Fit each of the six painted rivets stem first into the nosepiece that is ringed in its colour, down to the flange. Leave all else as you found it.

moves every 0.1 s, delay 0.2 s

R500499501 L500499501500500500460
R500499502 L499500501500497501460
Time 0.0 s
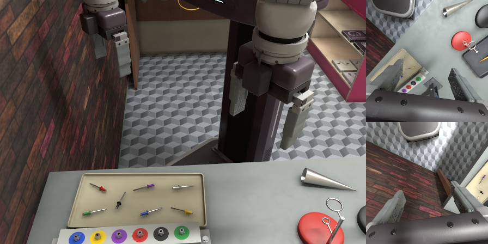C541 R459594409500600500563500423094e476483451 L531585346500600499564500423094e542471385

L497502501501492502460
R499499503 L495505500502486502478
R498499504 L492508499502481503500
R497498505 L489512499504476504500
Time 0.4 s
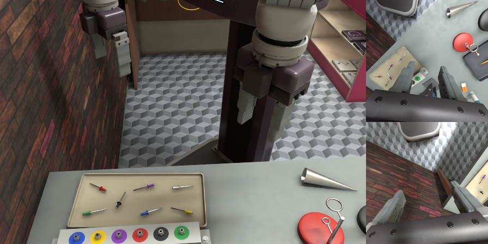C541 R459593409500600500563500423094e475483451 L529586345498600501573502431037e542472383

R497498505 L486516498505471505500
R497497505 L485519498506469506500
R496497506 L484520498507469505500
R496497507 L483521498508469505500
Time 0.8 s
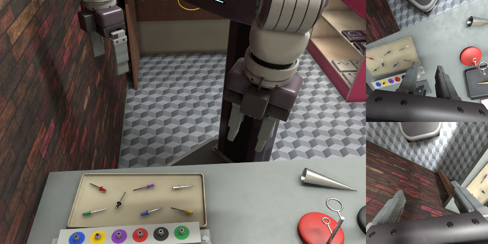C541 R457593411500600500563500423094e475482452 L523595344488599507595514473036e540478377

R496497507 L482522498509469505500
R495497507 L482522497509469505500
R495497507 L482522497510469504500
R495497507 L483523497511470504500
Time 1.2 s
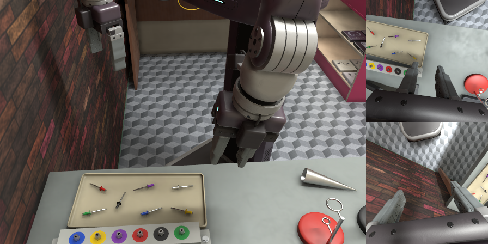C541 R455592413500600500563500423094e474481454 L516603342478597512597520515036e538488369

R495497507 L483522497511470505500
R496497507 L484522498512470505500
R496497507 L485521498513471505500
R496497506 L486520498513471506500
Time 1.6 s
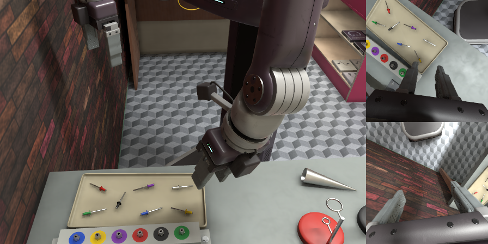C541 R453591416500600500563500423094e473480456 L507615341464592518575517564036e537500363

R496497506 L487519499514471506500
R497498505 L490516499514475506500
R498498504 L492512499511480505500
R498498504 L495508500508485504500
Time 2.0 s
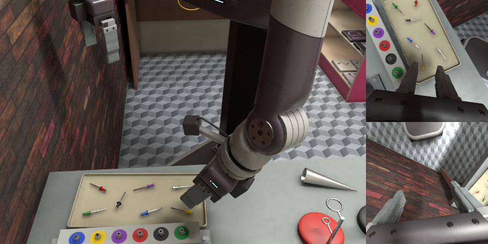C541 R452590417500600500563500423094e472479457 L503622339451585520547507588036e538511358

L497504501505490503500
L499501501503495502500
R500500502
L500499501
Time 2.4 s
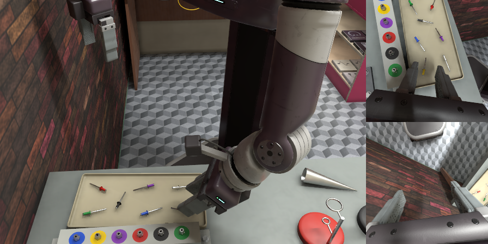C541 R451590418500600500563500423094e472478458 L501625339445581519532499595036e540516357

hold
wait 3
R500498503 L500498502
L500498503
hold
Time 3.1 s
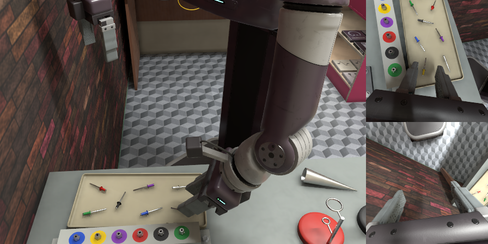C541 R451590419500600500563500423094e472478458 L501625339444581519532500595036e540516357

hold
L500499501500500500483
L500502500499500500500
L500506498
L499508498
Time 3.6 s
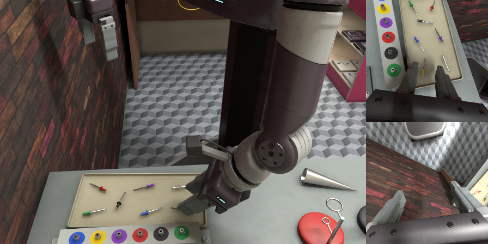C541 R451590419500600500563500423094e472478458 L501625339444581519532500595023e540516357

L499508498499501501500
L500507500
L500506500
L500504501
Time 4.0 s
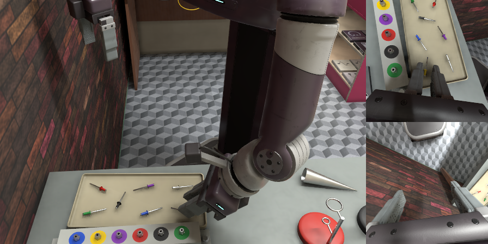C541 R451590419500600500563500423094e472478458 L501629338444581519533501594019e540520356

L500502501
hold
hold
L500499501500500500481
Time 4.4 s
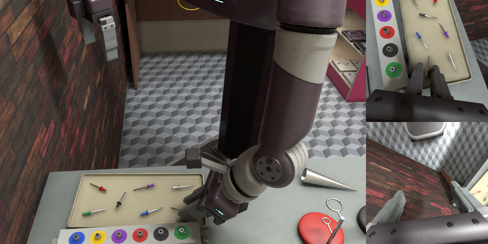C541 R451590419500600500563500423094e472478458 L501631338444581519533501594019e540522356

hold
hold
hold
L501498502
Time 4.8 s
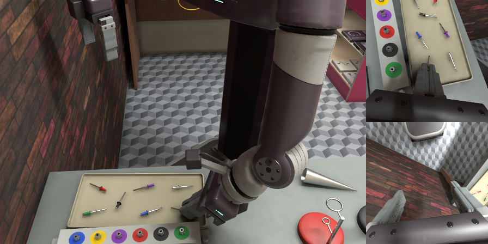C541 R451590419500600500563500423094e472478458 L501631338444581519533501594004e540522356

L501495502
L500493501
L500491501
L500491501
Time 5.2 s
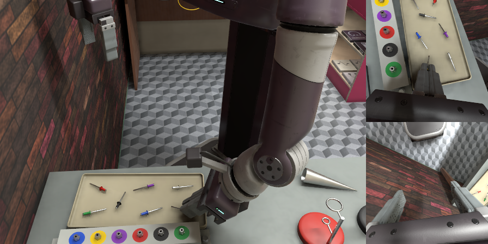C541 R451590419500600500563500423094e472478458 L501630338444581519533501594004e540521356

L500494501
hold
hold
hold
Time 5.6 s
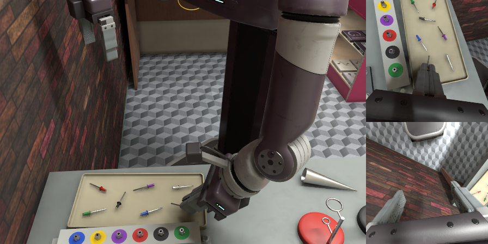C541 R451590419500600500563500423094e472478458 L501628338444581519533501594004e540519356

L498497500497503498504
L496496499493507496500
L493495498489511493500
L490493498486515491500
L487491496483518490500
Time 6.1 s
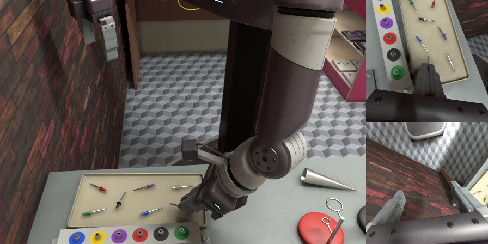C541 R451590419500600500563500423094e472478458 L500627337449584517540506592004e536516358

L485491494481521489500
L483490493480522488500
L482490493479522489500
L481490493479522490500
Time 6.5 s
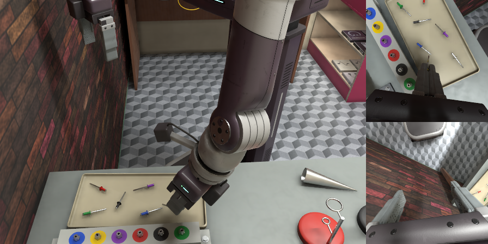C541 R451590419500600500563500423094e472478458 L493624335466594506566519573004e525508364

L480490493479522490500
R501499501 L478489492478521493500
L478489492478521496500
L481491493481517499500
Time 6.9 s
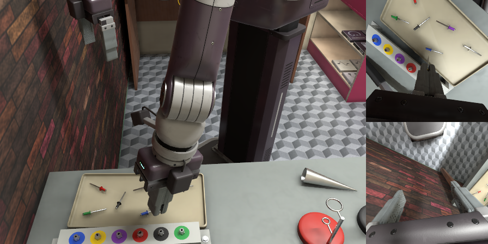C541 R451590419500600500563500423094e472478458 L484620331479596484588526539004e515504371

L485493494485514501500
L487495495488512502500
L486494496487513502500
L483493494482516500500
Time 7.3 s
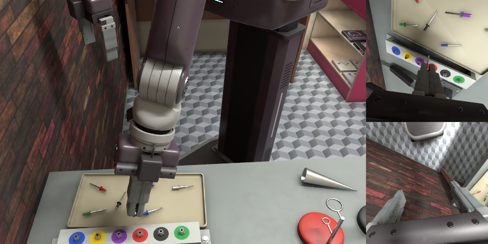C541 R451590419500600500563500423094e472478458 L476616328474590465595531509004e515507378

L480493493478518498500
L481495493475518494500
L484495493475515491500
L488497496479511490500
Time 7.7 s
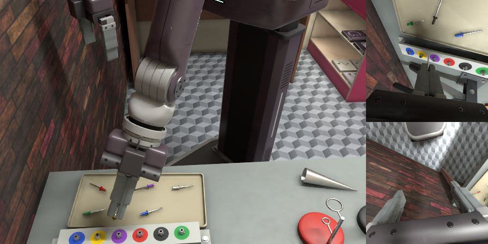C541 R451590419500600500563500423094e472478458 L468614324465578448593527477004e512510382

L492498498484508491500
L496498499489505493500
L498498499494503496500
hold
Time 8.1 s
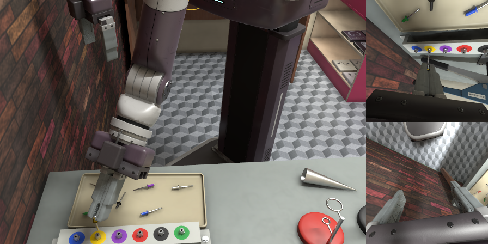C541 R451590419500600500563500423094e472478458 L463613322465566434590505457004e506514384

Re499500499 L500499501499500500500e509509510
hold
hold
hold
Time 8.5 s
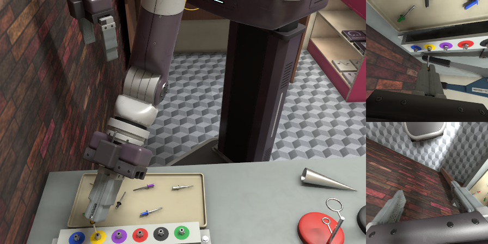C541 R451590419500600500563500423094e472478458 L463613322465564432590501456004e508517387

hold
hold
L501499500
L501499500
hold
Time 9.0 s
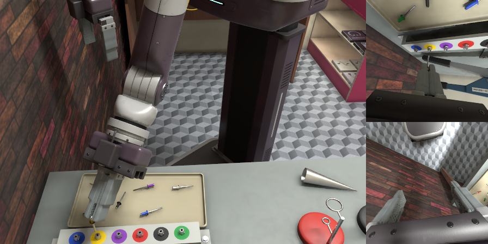C541 R451590419500600500563500423094e472478458 L463613322465564432590501456004e508516386

hold
L500500501
L500502502501500499500
L500503503
L500504502
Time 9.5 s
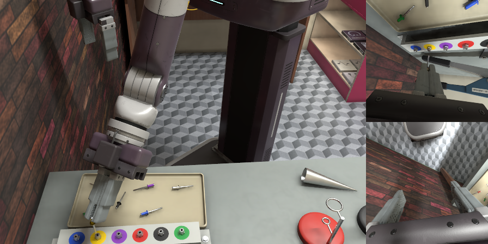C541 R451590419500600500563500423094e472478458 L463613322466565432590501456004e508517386

L501504501
L501502501
hold
L500500501
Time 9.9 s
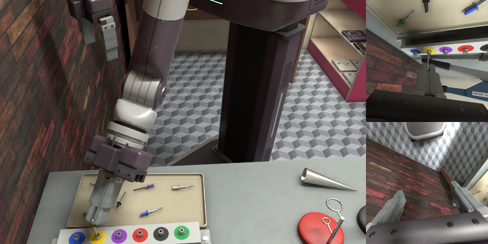C541 R451590419500600500563500423094e472478458 L463615322466565432590501456004e508518386

L500501501
L500501501
L501502501
L501503501
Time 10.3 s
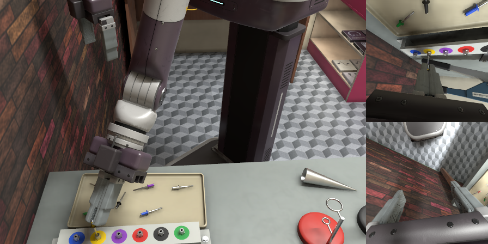C541 R451590419500600500563500423094e472478458 L462616322466565432590501456004e508519386

L501505501
L501507502501500499500
L501499501501500500500
L501499501501500499500
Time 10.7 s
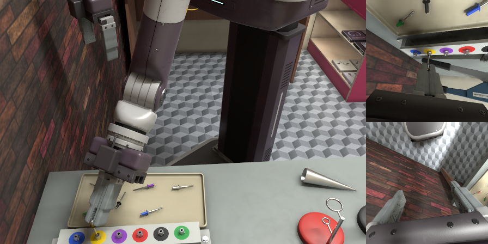C541 R451590419500600500563500423094e472478458 L462616322466564431590501456004e507520386

hold
L501499502500500500500
hold
L501499501
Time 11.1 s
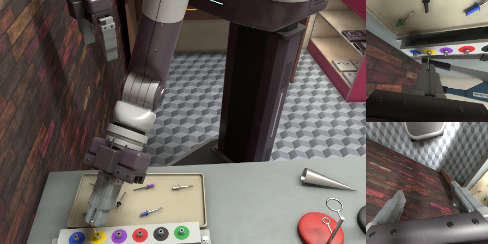C541 R451590419500600500563500423094e472478458 L462616322466565432590500456004e508519386

L501498500
L500495501
L500493501
L500494501
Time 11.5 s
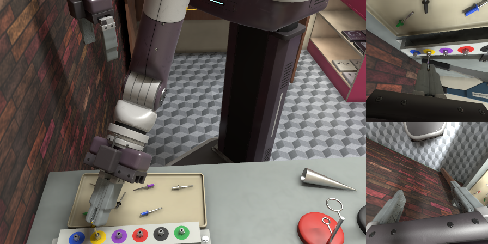C541 R451590419500600500563500423094e472478458 L462615322466565432590501456004e508518386

L500495501
hold
hold
hold
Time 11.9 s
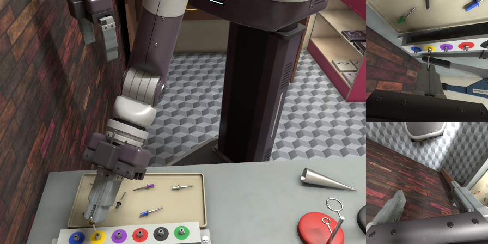C541 R451590419500600500563500423094e472478458 L462614322466565432590501456004e508517386

L501500501
L501502501501500501500
L501503501
L501503501
hold
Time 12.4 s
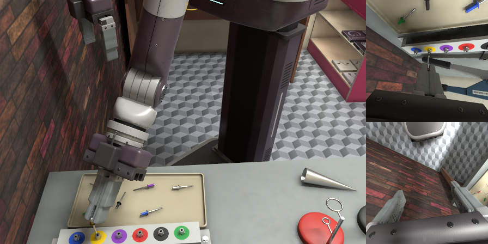C541 R451590419500600500563500423094e472478458 L463615322466565433590502456004e508518386

L500501501
hold
L500500502
L501501502
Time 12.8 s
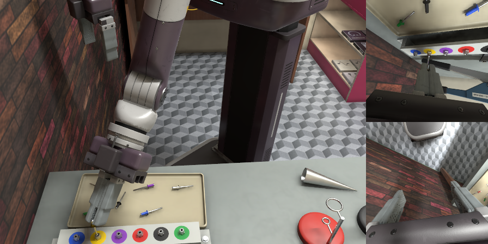C541 R451590419500600500563500423094e472478458 L462616322466565433590502456004e508519386

L501501501
L500501501
L500502501
L500502501
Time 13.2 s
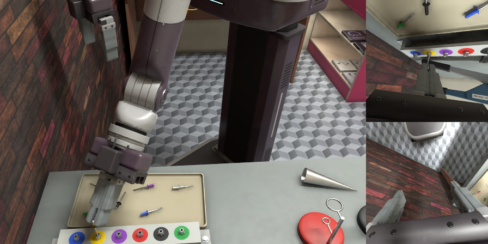C541 R451590419500600500563500423094e472478458 L462617322466565433590502456004e508519386

L501503501
L501503501
L501504501
L500504501
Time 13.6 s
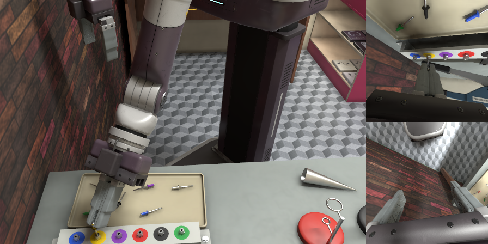C541 R451590419500600500563500423094e472478458 L463619322466565433590502456004e508521386

L500504501
L500504501
L501505501
L501505501
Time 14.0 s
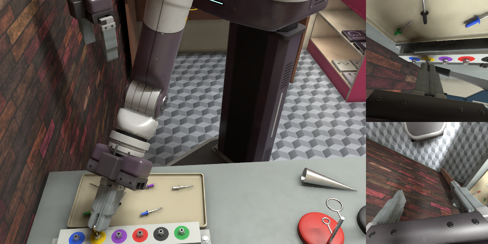C541 R451590419500600500563500423094e472478458 L462621322466565432590502456004e507523385

L500504501
L500503501
L500502501
hold
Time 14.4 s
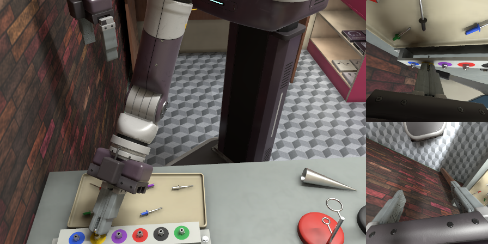C541 R451590419500600500563500423094e472478458 L462623322466565432590502456004e507525385

hold
L500500501500500500516
hold
hold
hold
